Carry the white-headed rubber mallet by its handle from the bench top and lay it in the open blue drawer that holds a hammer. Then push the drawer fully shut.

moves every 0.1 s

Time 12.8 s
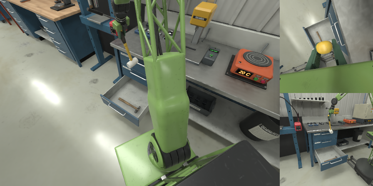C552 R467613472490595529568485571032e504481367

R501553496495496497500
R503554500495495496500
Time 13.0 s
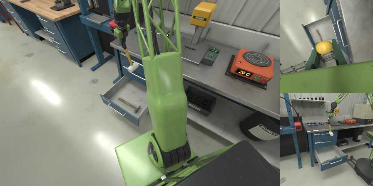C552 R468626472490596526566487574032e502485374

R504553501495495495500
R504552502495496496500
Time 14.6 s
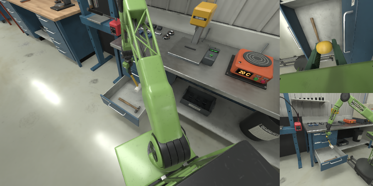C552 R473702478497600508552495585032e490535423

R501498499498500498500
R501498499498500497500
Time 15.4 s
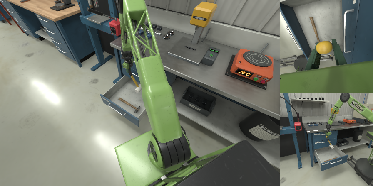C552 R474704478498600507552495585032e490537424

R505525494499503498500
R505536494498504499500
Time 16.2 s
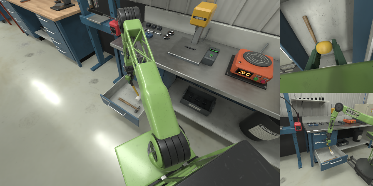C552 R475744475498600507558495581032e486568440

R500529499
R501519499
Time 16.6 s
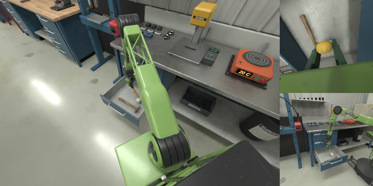C552 R476753475498600507558495581032e485577443

R500499500
hold
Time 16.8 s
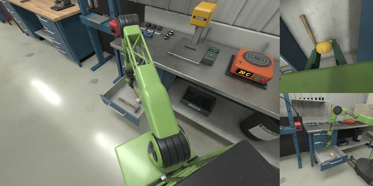C552 R475753475498600507558495581032e485578443

hold
hold
R500500500
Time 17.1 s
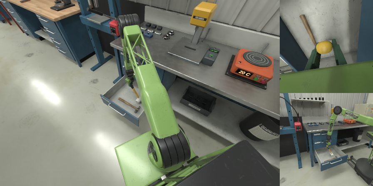C552 R475753475498600507558495581032e485578443

R500502500
R501503500
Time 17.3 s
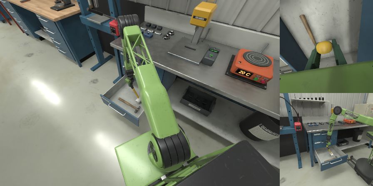C552 R475753475498600507558495581032e485578443

R501503500
R500503500
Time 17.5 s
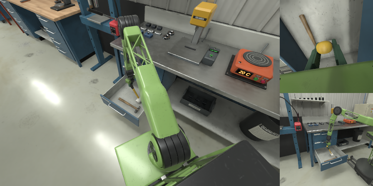C552 R475754475498600507558495581032e485579443

R500503500
R500504500
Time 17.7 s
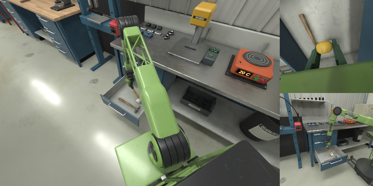C552 R475755475499600506558496581032e484580444

R500498500499500499500
R501498500500500499500
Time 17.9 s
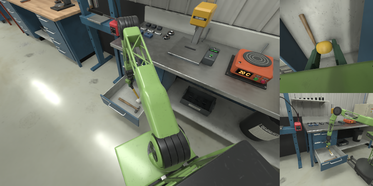C552 R475755475499600506558496581032e484580443

hold
hold
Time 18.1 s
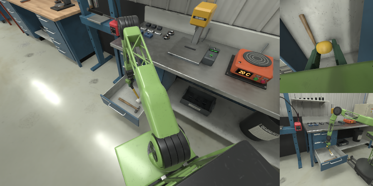C552 R475755475499600506558496581032e484580444

hold
R500498500
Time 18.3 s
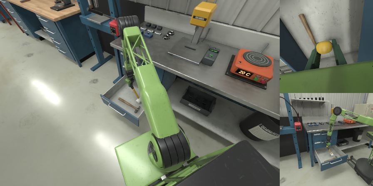C552 R476755475499600506558496581032e484580444

R499499501500500499507
R497500503500500500500
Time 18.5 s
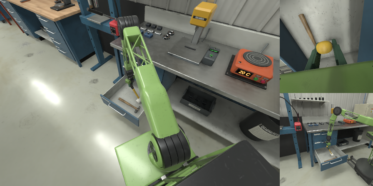C552 R475755475500600506558495581033e484580444

R492503506
R484508512
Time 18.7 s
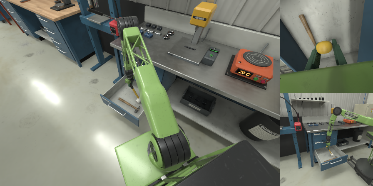C552 R474756477500600505558496581033e483581444

R477513517
R471520521
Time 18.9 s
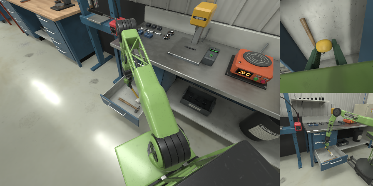C552 R469758480500600505558496581033e480585444

R467526524
R466531525
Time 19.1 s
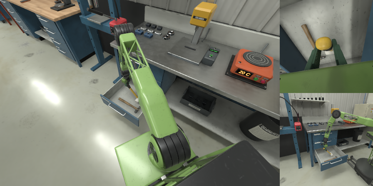C552 R462764485500600505558496581033e476593444

R468534525
R472539522
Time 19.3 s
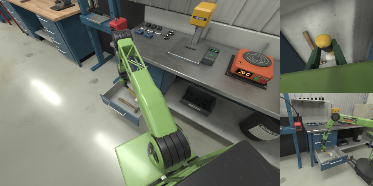C552 R455772491500600505558496581033e471602445

R477543518
R486548512501500501500
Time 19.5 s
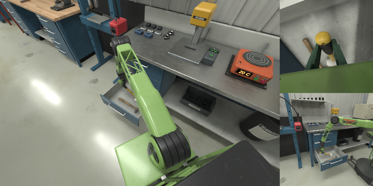C552 R450781495500600505558496581033e468613445

R495552506
R502554501
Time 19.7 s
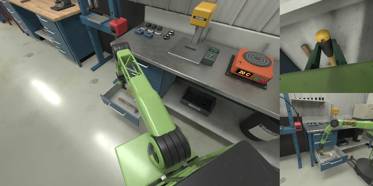C552 R448792497499600505558496581033e468625446

R502549501
R503538500
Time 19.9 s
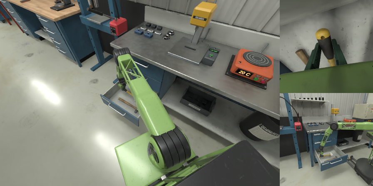C552 R448802498499600505558496581033e468636446

R503529499
R503519499
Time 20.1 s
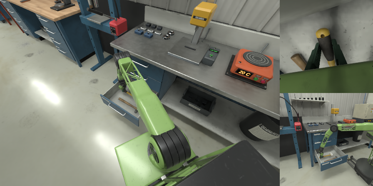C552 R448809498499600505558496581033e468643445

R502513500502500502517
R502507500
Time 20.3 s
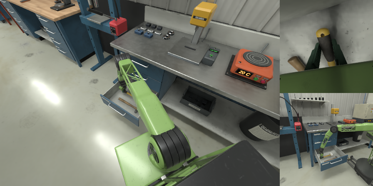C552 R448812498498600506558496581033e469645445

hold
hold
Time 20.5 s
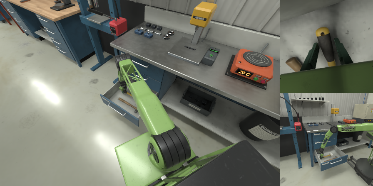C552 R449812498498600507558496581050e469646445

hold
hold
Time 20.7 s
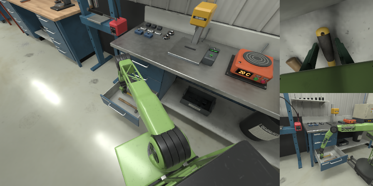C552 R449812498498600507558496581050e469646445

R500495499
R499489498
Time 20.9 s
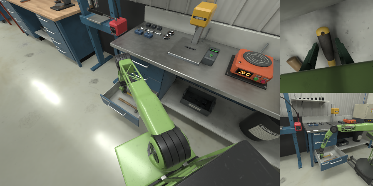C552 R448811497497600507558496581050e469645446

R498478498
R498469497499501500500
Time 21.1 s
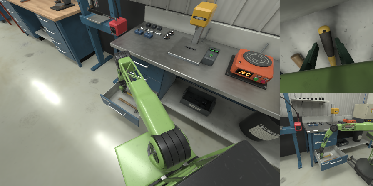C552 R448805497497600507558496581050e468640446

R497457496499507500500
R496453493500513501500
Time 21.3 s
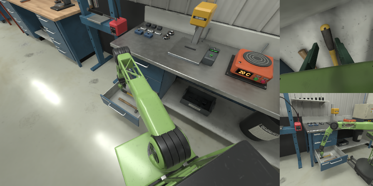C552 R448798496498600507562496578050e468631446

R495450489500517501500
R494452485500518502500
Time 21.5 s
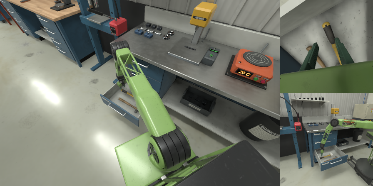C552 R446785493497600508574497567050e466619445

R493455478500518502500
R492460472501518503500
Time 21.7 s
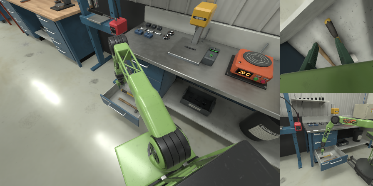C552 R444775488496600509582498557050e465608443

R491466465502518503500
R491473460502518504500
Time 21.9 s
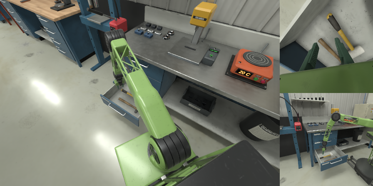C552 R442768480495599512589499545050e462598440

R491480456502517505500
R491486454502517505500
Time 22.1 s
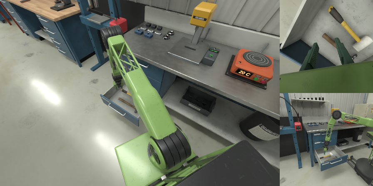C552 R441764470493599514595502532050e458591437

R490491453502517505500
R490495453502517506500
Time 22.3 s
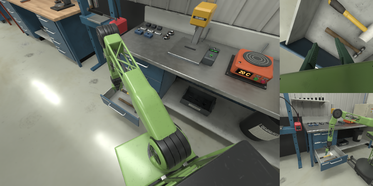C552 R438762459491598517598506520050e454587433

R491498452502517506500
R491500452501517507500
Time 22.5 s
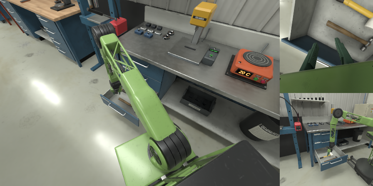C552 R436762449489597520599510507050e449585430

R490501452501517507500
R491501452501517507500
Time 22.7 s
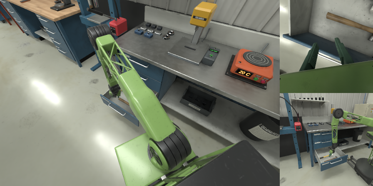C552 R434762438486596523599516494050e443585427

R491501452500516508500
R491501453499516508500
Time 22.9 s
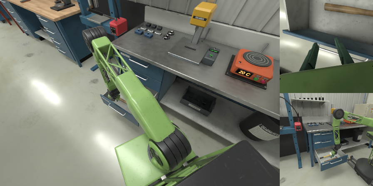C552 R432762428483595525596522482050e437587423

R491501452498516508500
R491502452498516508500
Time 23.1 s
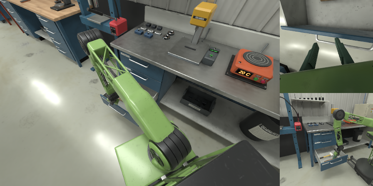C552 R430762417480595526591527470050e431588419

R492507456497516507500
R494514460496515506500
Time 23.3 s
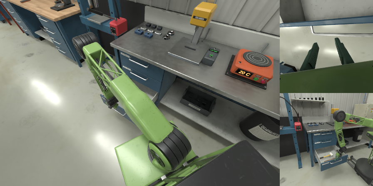C552 R428764408479594526586531458050e424592415

R497524471496513505500
R499532483497511504500
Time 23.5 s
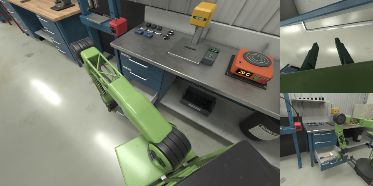C552 R428770402478594526580532450050e419598412

R502535494498507502500
R504533502
